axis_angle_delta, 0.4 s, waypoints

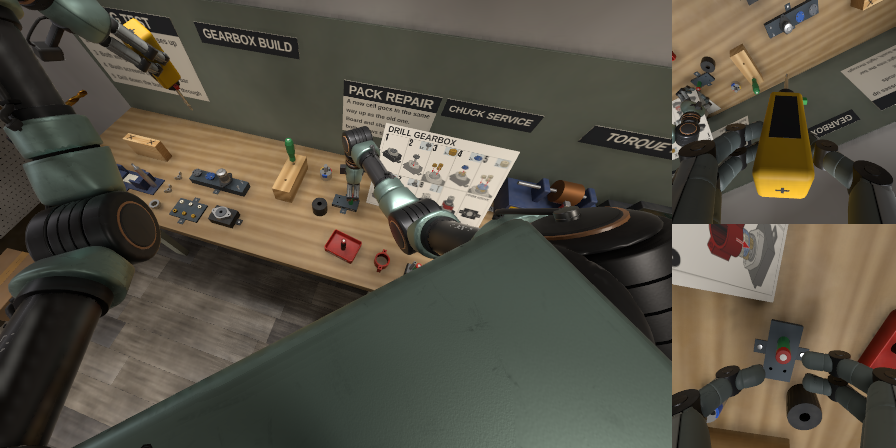R 579 -327 92, 0 0 -100, -87 49 0, 32, tips 0 -25 130, 12 24 131, -12 24 131. L 705 55 583, 47 -41 -78, 86 39 32, 36, tips 0 27 145, 12 -26 146, -12 -26 146. Base. Camera 119 -30 818, 44 -22 -87, -45 -89 0

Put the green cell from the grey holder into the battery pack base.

right position: -0.2 0.0 -3.3; rotation: -0.16 0.98 -0.13 0.1; gripper: 3.3; thumb: 0.0 0.0 0.0; index: 0.0 0.0 0.0; middle: 0.0 0.0 0.0
left position: -0.4 0.0 0.3; rotation: -0.28 -0.93 -0.24 0.1; gripper: 2.1; thumb: 0.0 -2.7 -1.1; index: 0.0 2.1 -0.7; middle: 0.0 2.1 -0.7
base: 0.0 0.0 0.0
